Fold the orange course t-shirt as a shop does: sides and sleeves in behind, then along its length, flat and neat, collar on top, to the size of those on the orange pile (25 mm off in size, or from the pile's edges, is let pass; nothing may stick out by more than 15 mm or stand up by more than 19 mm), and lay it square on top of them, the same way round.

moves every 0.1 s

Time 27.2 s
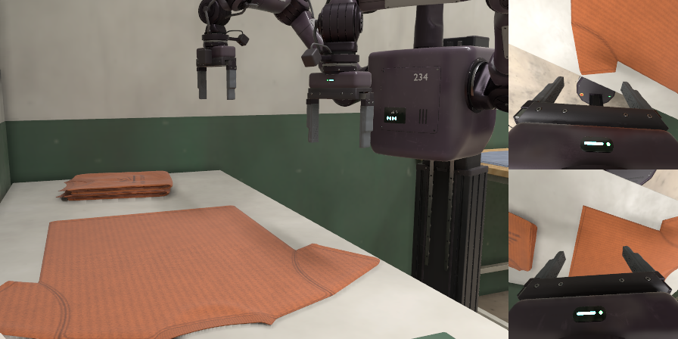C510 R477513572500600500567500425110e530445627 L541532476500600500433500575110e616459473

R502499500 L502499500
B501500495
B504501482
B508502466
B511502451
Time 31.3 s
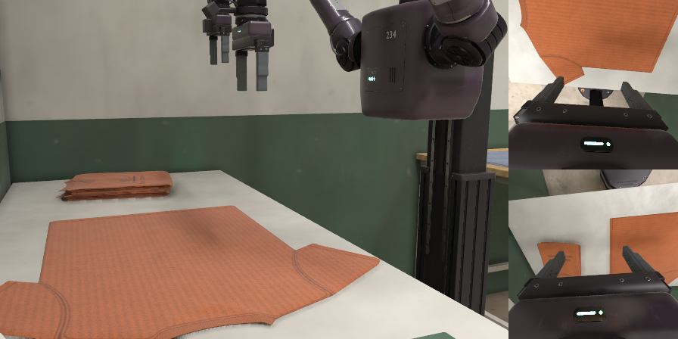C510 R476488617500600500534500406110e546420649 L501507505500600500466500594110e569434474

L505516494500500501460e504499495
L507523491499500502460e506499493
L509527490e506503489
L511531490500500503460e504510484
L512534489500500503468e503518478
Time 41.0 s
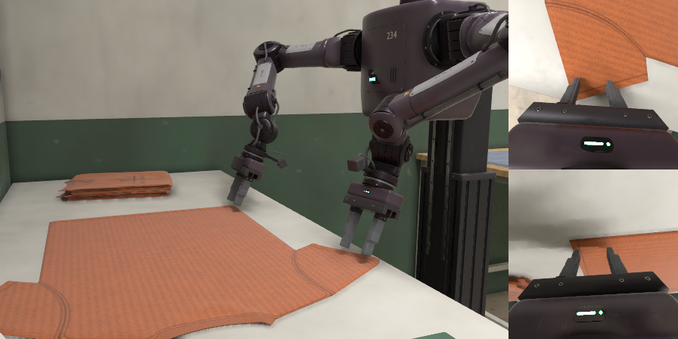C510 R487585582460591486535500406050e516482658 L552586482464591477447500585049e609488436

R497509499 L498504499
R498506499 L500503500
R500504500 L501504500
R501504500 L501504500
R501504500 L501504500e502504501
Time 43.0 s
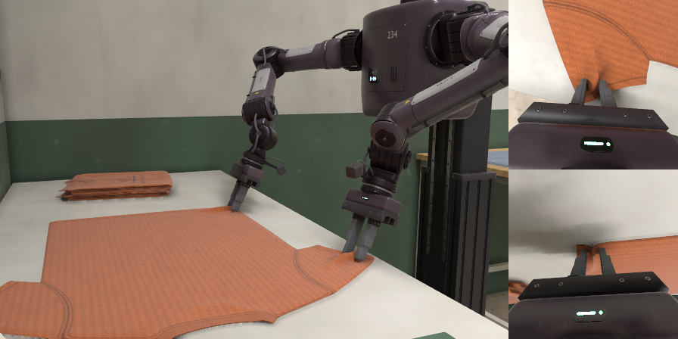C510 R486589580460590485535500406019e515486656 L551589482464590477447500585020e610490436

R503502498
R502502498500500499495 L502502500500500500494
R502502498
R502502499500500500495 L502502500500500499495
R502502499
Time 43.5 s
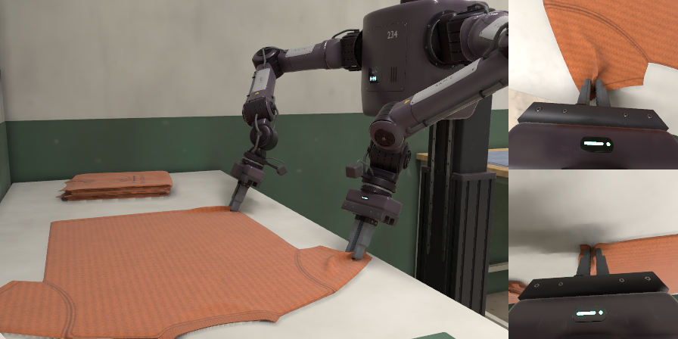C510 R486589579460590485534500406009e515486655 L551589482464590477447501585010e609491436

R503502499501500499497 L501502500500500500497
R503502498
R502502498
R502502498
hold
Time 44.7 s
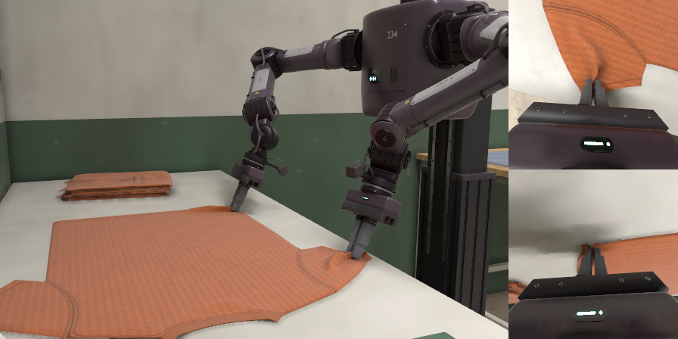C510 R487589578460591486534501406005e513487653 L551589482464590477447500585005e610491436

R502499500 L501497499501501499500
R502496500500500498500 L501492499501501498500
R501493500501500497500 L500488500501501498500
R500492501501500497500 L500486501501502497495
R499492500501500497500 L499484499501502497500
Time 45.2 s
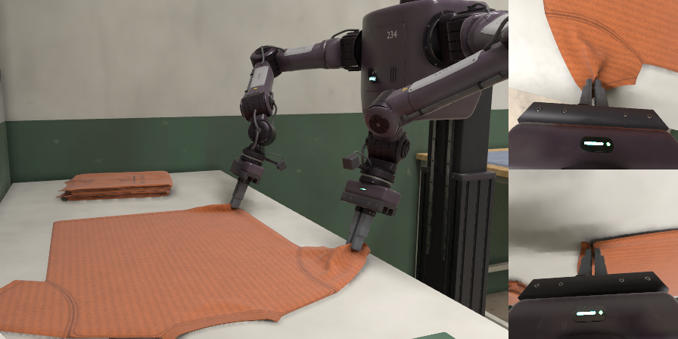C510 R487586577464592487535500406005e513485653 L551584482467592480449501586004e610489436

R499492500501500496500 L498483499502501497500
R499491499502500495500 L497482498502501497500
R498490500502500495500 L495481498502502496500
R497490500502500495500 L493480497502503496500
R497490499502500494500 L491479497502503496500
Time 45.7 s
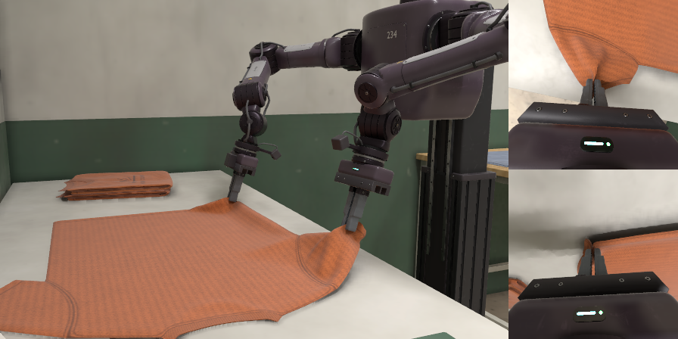C510 R486582577473596490535500406005e512483651 L547573481472595485453500588003e610485435

R496489498502500494500 L489479496502502495500
R494489498503500494500 L486478495502502495500
R493489498503500494500e493492487 L484478495502503495500
R493490498502500494500e494491487 L483480494503503495500
R492490497502500494500 L481481494503503495500e484488503
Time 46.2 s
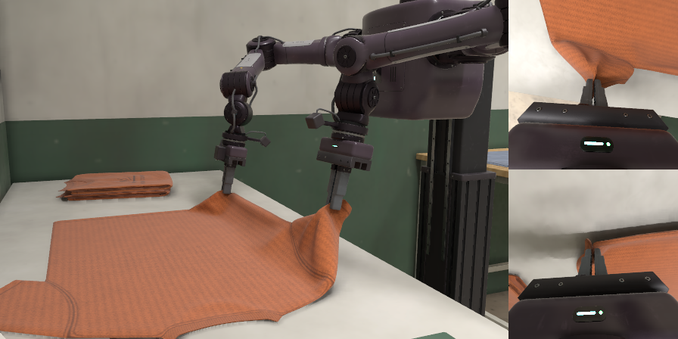C510 R482576575485599494535500406005e509479646 L539562477481598491457500590003e605480436

R492491497503500493500 L479481493502503495500e481482504
R490491497503500493500 L476482492502503495500e478477506
R490493497502500493500 L476485492502503495500e479477507
R489493496502500494500 L475486491502503495500e475476511
R490493496502500494500 L474488491502503495500e475477512
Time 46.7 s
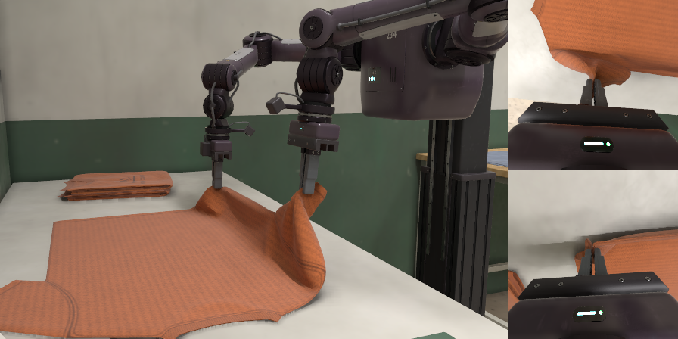C510 R476572573496600499535500406005e506476638 L526554473490599495461500592003e594468439

R490495496502500494500e494495478 L474490491502503496500e474481514
R489496497502500494500e494492475 L474492491501503496500e473482516
R489497497502500495500e495495474 L475494491501503496500e473488516
R489498497502500495500 L476496491502502496500e472496516
R490499497502500495500 L477498492501502496500
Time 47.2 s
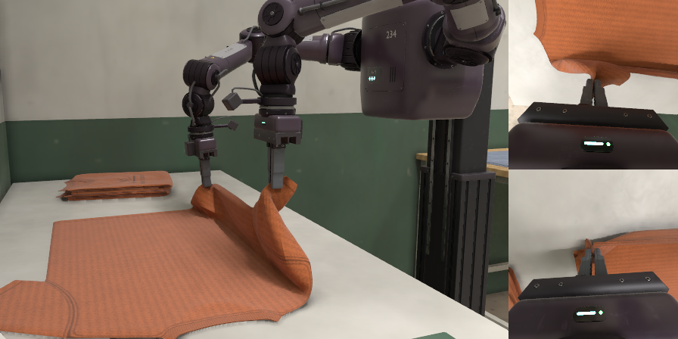C510 R469570571509600503535500406005e504474626 L510550467499600500466500594003e581460447

R491499497502500495500e497500472 L478499492501502496500
R492500497502500495500e498499471 L480499493501502497500
R493499498502500496500e499500473 L482500494501502497500
R494499498502500497500e500503474 L485501494501502497500
R495499498501500497500 L486501495500502498500
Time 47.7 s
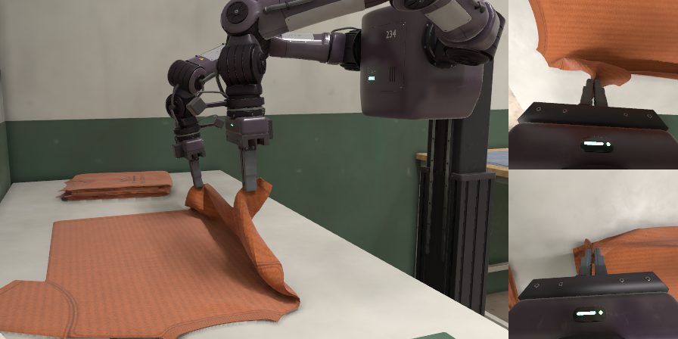C510 R464570569517598506535500406005e503473613 L499551463506600502470500595003e568460456

R497501499501500498500 L489502496500502498500
R497501499501500498500 L492501498
L497500499
R502499501500500500500 L501500500500500500500
hold
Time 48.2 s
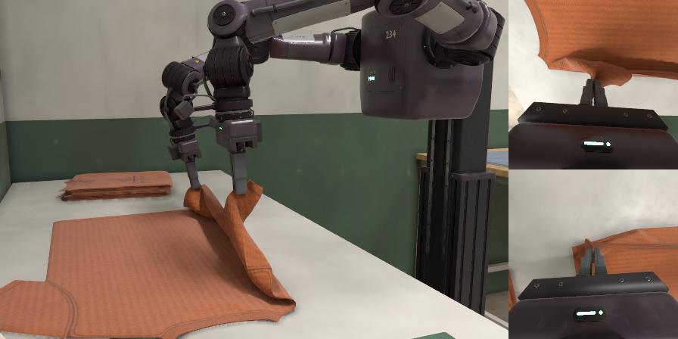C510 R463571568519598507535500406005e503475608 L496552462508600502471501596003e563462460

hold
L501499501
R501500501
hold
hold
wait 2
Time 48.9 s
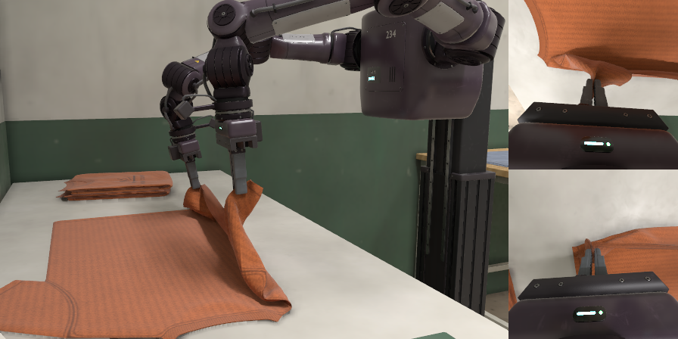C510 R463571568519598507535500406005e503475608 L496552462508600502471501596003e563462461

hold
R503499501 L502499501
R504499502 L503499501 B502500500
R504499502 L505499502 B503500500
R505500502 L505500502 B504500500
R506500502 L506500502 B505500500
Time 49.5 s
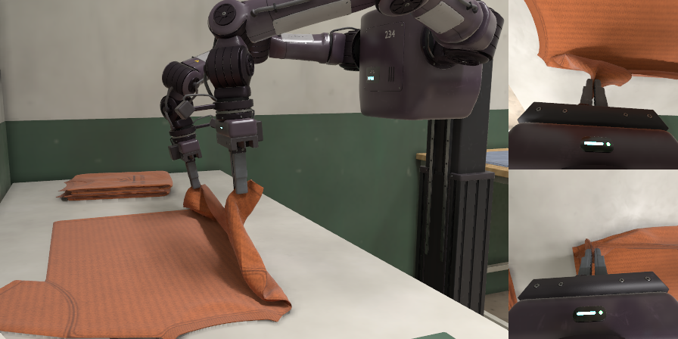C510 R463571568519598507535500406005e502474609 L496552462508600502471501596003e563462459

R507499503 L507499502 B506500500
R508499503 L508499503 B506500500
R509499503 L509499503 B507500500
R510499504 L510499504 B508500500
R510499504 L510499504 B509500500
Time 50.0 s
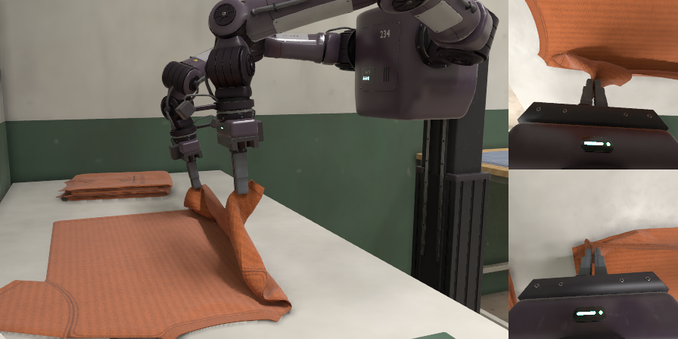C510 R463571569519598507535500406005e499474613 L497552462508600502471501596003e563461455

R510499504 L510499504 B510500500
R511499504 L511499504501500499500 B511500500
R512500505 L512500504 B512500499
R513500505 L513500504500500500500 B512500499
R514499505 L514499505 B513500500
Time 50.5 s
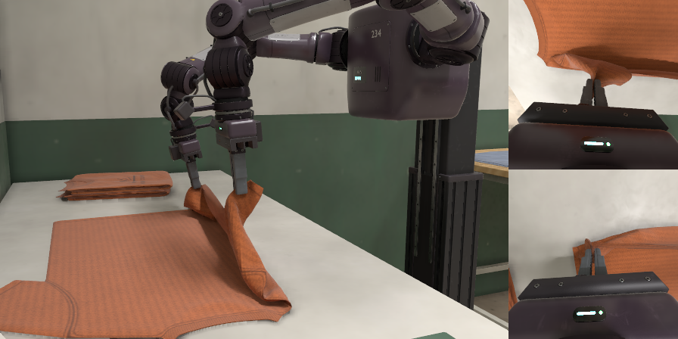C510 R463571569519598507535500406005e493473617 L496552462508600502471500596003e561461449

R515499505 L515499506 B514500500
R515499506 L515499505e506496497 B514500500
R514500506 L515499505e506497497 B514500500
R515499506 L515499506 B515500500
R516499506 L516499506 B516500500
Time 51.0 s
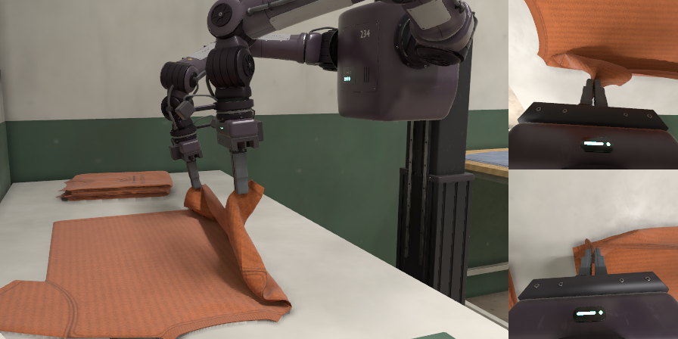C510 R463571569519598507535500406005e487473621 L497552462508600502471500596003e560460443

R516499505e501497507 L516499506 B516500500
R516500505 L516499506 B516500500
R517500506 L517500506 B516500499
R518500507 L517500506 B517500499
R517499506 L517499506 B517500500
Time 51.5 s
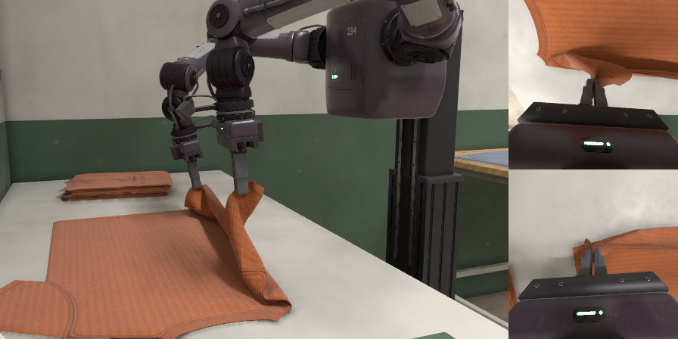C510 R464571569519598507535500406005e479472625 L496552462508600502471500596003e557460436

R516499506 L517499506 B517500500
R517499506 L517499506 B517500500
R517499506 L517499506 B517500500
R517500506 L518499506 B517500500
R517500506 L518499506 B517500500
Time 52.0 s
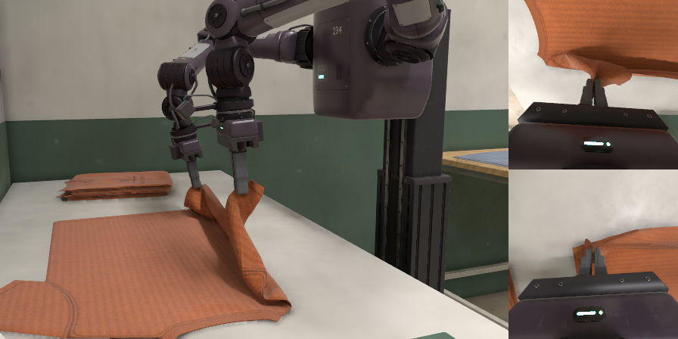C510 R464571569519598507535500406005e472473627 L496552462508600502471500596003e554461429

R516499506 L517500506 B516500500
R516499506 L516500506 B516500499
R516499506e503498507 L516499506 B516500499
R516500506e503498505 L516499506e507500499 B516500500
R515499506 L516499506 B515500500
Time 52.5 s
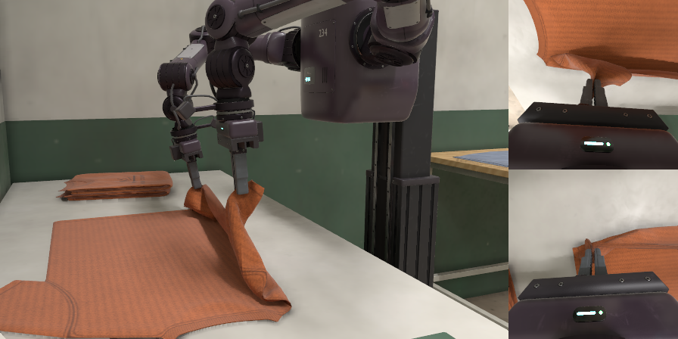C510 R464571569519598507535500406005e466473629 L497552462508600502471500596003e552462424

R514499505 L515499506 B515500500
R515500505 L515500505 B514500500
R514499505 L513499505 B514500500
R513499505 L513499505 B513500500
R512500505 L513500504 B512500500
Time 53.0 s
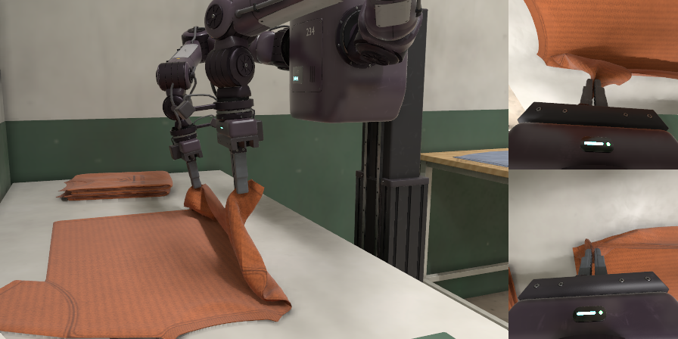C510 R463571569519598507535500406005e460473630 L496552462508600502471500596003e549463420

R512500505 L512500504 B512500500
R512499504 L511499504 B511500500
R510499504 L510499504 B510500500
R510500504 L510499504 B509500499
R509500503 L510499504 B509500499
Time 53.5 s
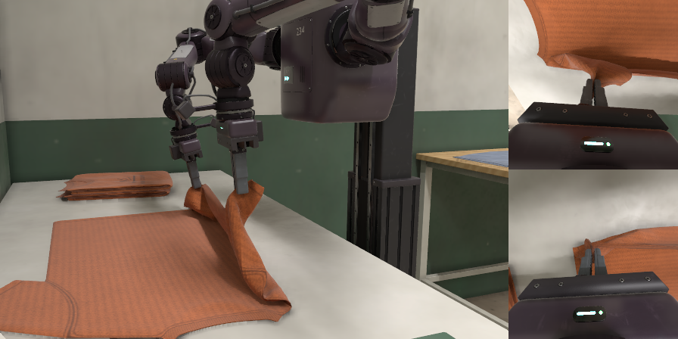C510 R464571569519598507534500406005e456474631 L496552462508600502472500596003e547464417

R508499503 L508499503 B508500500
R507499503 L507500502 B507500500
R506500502 L506500502 B506500500
R505500502 L506499502 B505500500
R504499502 L505499502 B503500500
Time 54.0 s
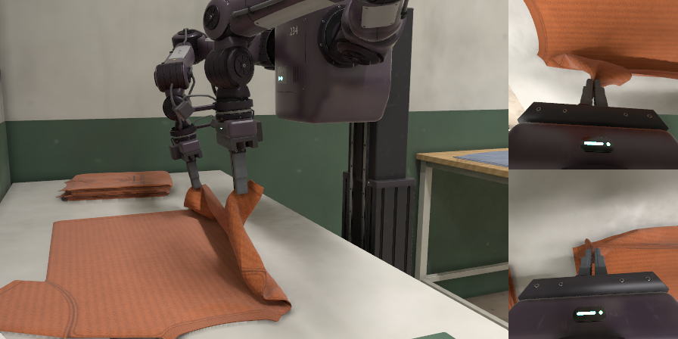C510 R463571569519598507534500406005e453475631 L496552462508600502472500596003e545465415

R504499502 L504499502 B502500500
B502500500
hold
R501500500 L501500500
hold
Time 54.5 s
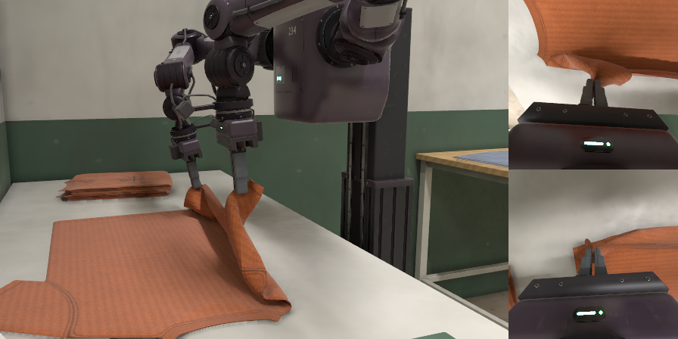C510 R463571569519598507534500406005e453475631 L496552462508600502472500596003e545465415

hold
hold
hold
hold
hold
R500500500500500499500 L498501499500500499500
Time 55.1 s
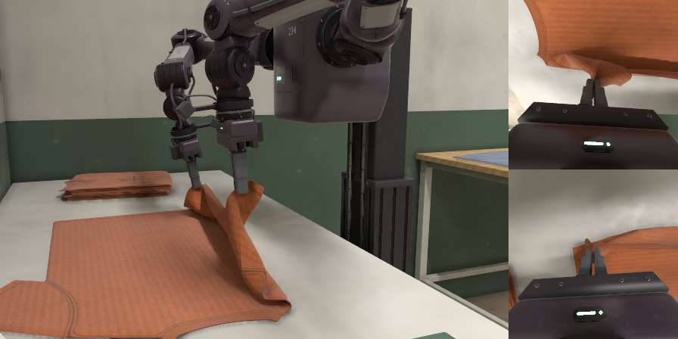C510 R464571569520598507534500406005e453475631 L496552462508600502472500596003e545465415

R499501500501500498500 L495503498500501498500e490495502
R497501499501500497500 L492504497501501498500e488493504
R496502499501500497500e496496491 L490505496501501497500e486493504
R496502499501500496500e495494489 L489506495501501496500e483495505
R496502499502500495500e494496488 L488507495501501496500
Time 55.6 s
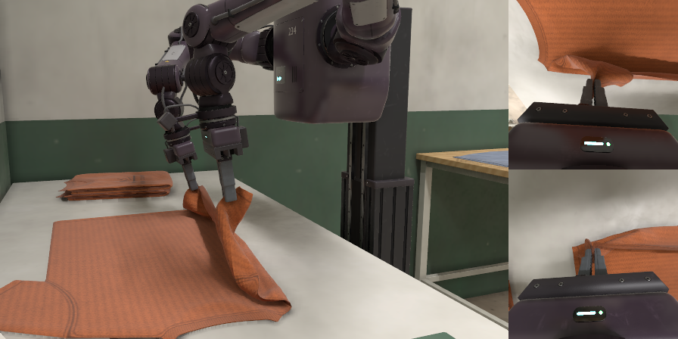C510 R461572568526596509534500406005e451473628 L491555460515599504473500596003e538462417

R496503498502500495500e494500487 L487509495501501496500
R495504498502500495500e493500488 L487510494501501496500
R495504499502500495500 L487511494502501495500
R495505499502500494500 L486512494502501495500
R496506499502500494500 L486514494501501495500
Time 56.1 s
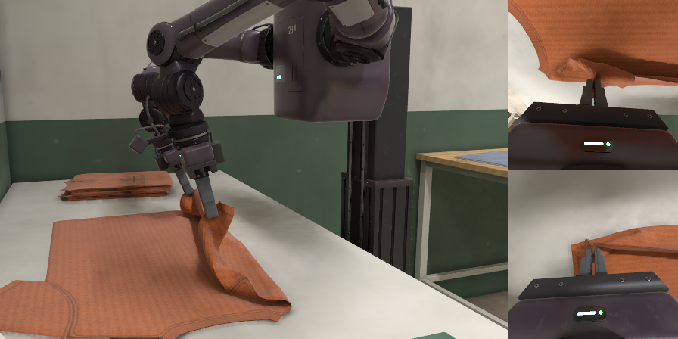C510 R458575567536592513534500406005e448474621 L483561456524597507475500597003e527463421

R496505499502500494500 L487514495501502495500
R496505499502500494500 L488515495501502495500
R496506499502500494500 L489515495501503495500
R496507499502500494500 L489516495501503495500
R496507499502500495500e495500479 L489516495501503495500
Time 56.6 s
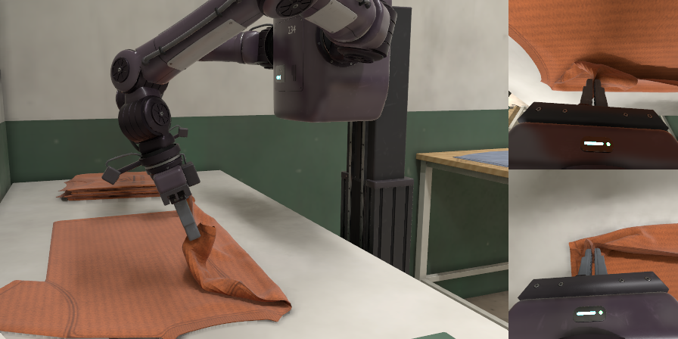C510 R455578566547587517534500406005e445477613 L476570453535593508479500598003e514467427

R497507500502500495500e495498479 L491516495501503495500
R497506500502500495500e495502481 L492516496500503496500
R498506499502500495500e496505480 L493515497500503497500
R498506499502500496500 L494515497500502496500
R499505500501500497500 L495514497501502496500
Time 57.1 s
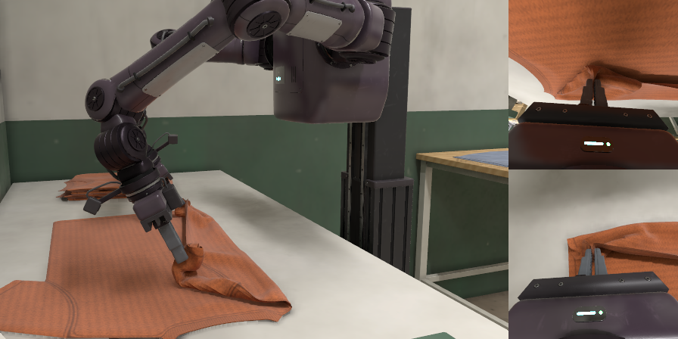C510 R453582565555581520534500406005e443478604 L471579451543590507484500599003e503474435

R499505500501500497500 L496512498501502497500
R500504501501500497500 L497509499500502498500
R500503500501500498500 L498507499
hold
hold
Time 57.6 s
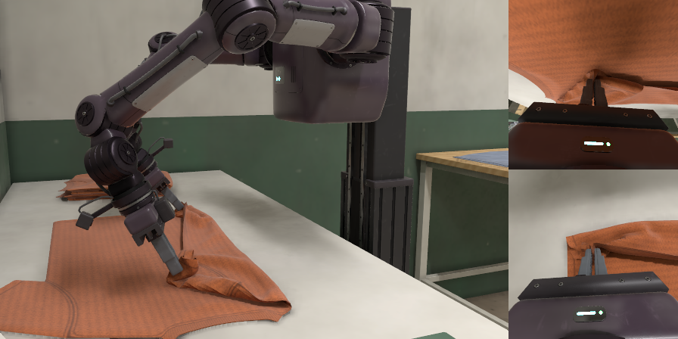C510 R453584565558579521534500406005e443480600 L469584450546589507486500599003e498478440

L502499500500500500500
R501500501
L501500501
hold
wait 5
R501499501500500500507 L502499500500500500514
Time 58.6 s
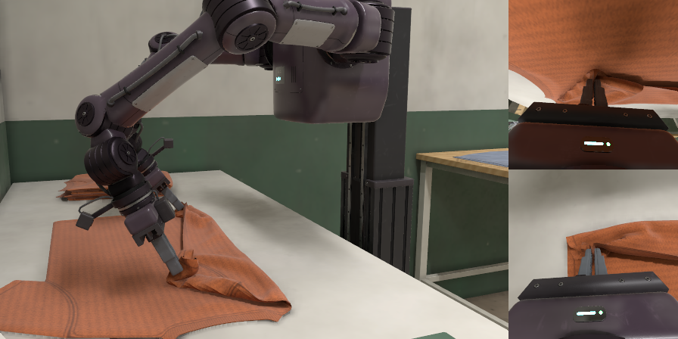C510 R453584565558579521534500406005e443480600 L469584450546589507486500599003e498478440

L502499500500500500509
hold
hold
hold
hold
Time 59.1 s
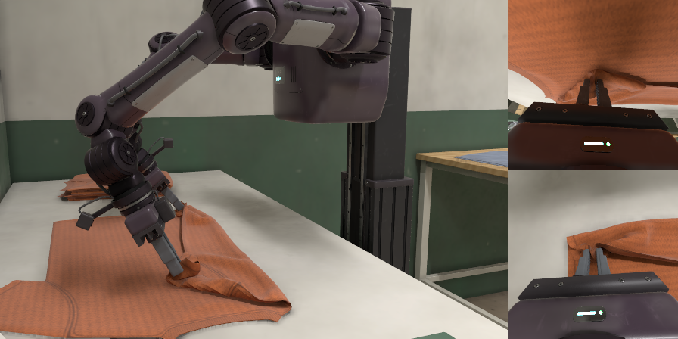C510 R453584566558579521534500406012e443480600 L469584450546589507486500599012e498478440

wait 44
R501500500500500500512 L501499500500500500512
hold
hold
hold
hold
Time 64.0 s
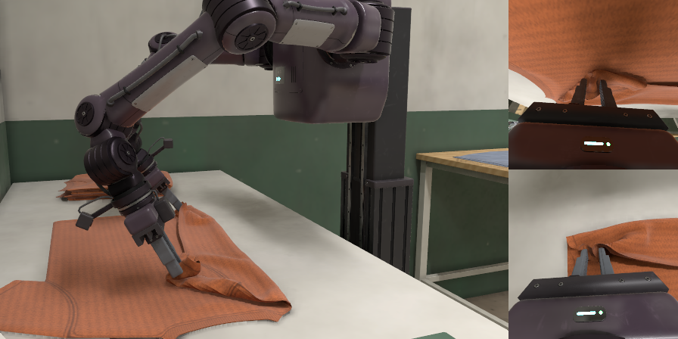C510 R453584565558579521534500406024e443480600 L469583450546588507486500599024e498478440

hold
R501499501500500500512 L501500501500500500512
hold
R501499500
L502499500
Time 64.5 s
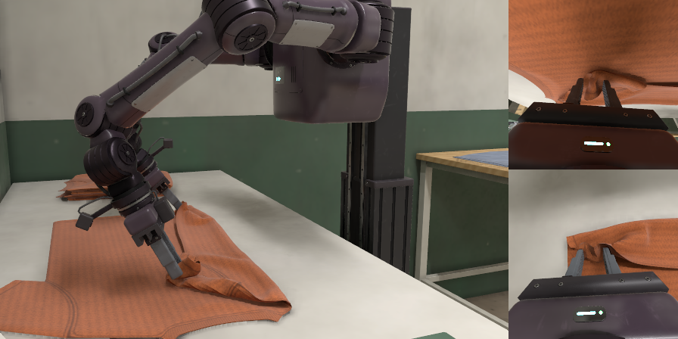C510 R453584565558579521534500406036e443480600 L469584450546588507486500599036e498478440

R501499500500500500512 L501499500500500500512
R500500501 L500499500
R497501502500500500507 L498500499500500500507
R495501502 L496501498
R494500502 L495501498
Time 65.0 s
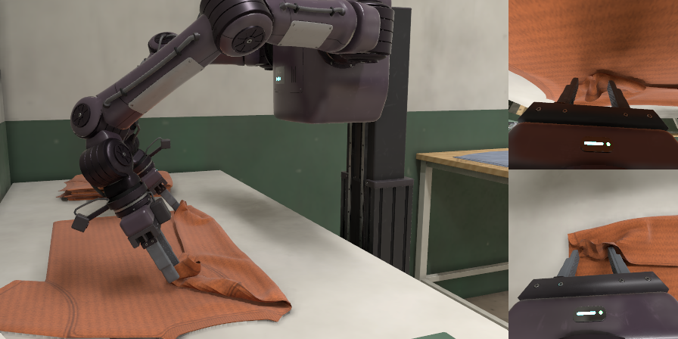C510 R451585566558579521534500406055e443481599 L467584449546588507486500599055e497479441

R494500503 L494500498
R494501503 L495500498
R495501502 L496500499
R497500501 L498500500
L500500500
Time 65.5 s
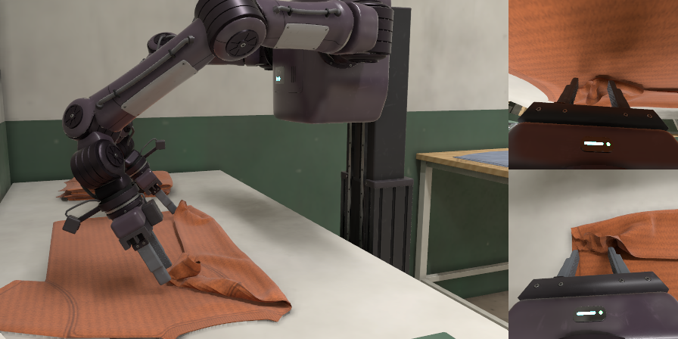C510 R448585567558579521534500406055e443481597 L464584448546588507486500599055e495480444

hold
hold
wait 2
R500494500499500503500 L501494500499499502500
R498488499498500506500 L501488500499499505500e508487489
R498485500497500508500 L501484500499499507500e512482485
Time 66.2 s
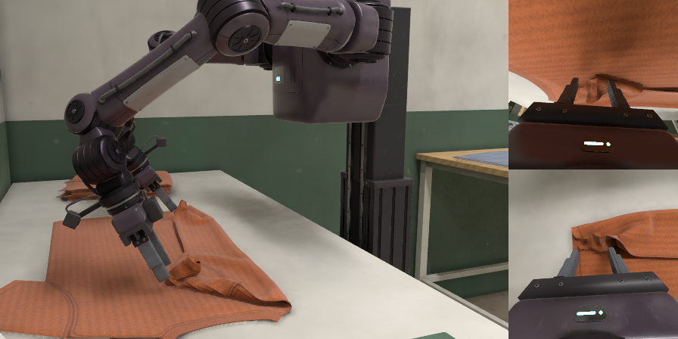C510 R447583566555581520534500406055e443478601 L464582448543590506485500599055e497477441

R498484500497500508500 L501483500499498508500
R498485499497500508500 L501483501498497508500
R498486499497500509460 L501484501498498509460
R498488499496500510460 L502487500499498510460
R499491499496500510460 L502490501499497510460
